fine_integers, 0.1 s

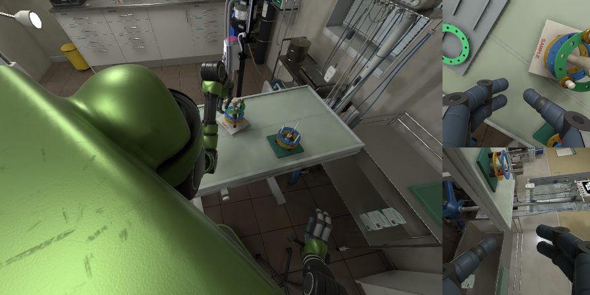R 408 -72 197, 90 40 -17, 16 7 99, 49, tips 0 -34 145, 12 33 146, -12 33 146. L 464 532 243, -3 0 -100, 99 15 -3, 19, tips 0 17 145, 12 -18 147, -12 -18 147. Base. Head 52 57. Camera 75 57 812, 34 43 -84, 79 -62 0
40771,-7155,19748,10794,16629,14046,4930,0,-3357,14517,1151,3284,14641,-1152,3284,14641,46422,53161,24343,-20327,-23673,232,1851,0,1744,14545,1151,-1809,14668,-1152,-1824,14676,0,0,0,9065,9873

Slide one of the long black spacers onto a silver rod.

40784,-7160,19744,10802,16624,14044,4931,0,-3383,14520,1152,3311,14642,-1151,3311,14642,41799,58089,22915,-19428,-24305,405,1733,0,1768,14577,1151,-1680,14708,-1151,-1718,14616,-1,-7,3,9056,9875
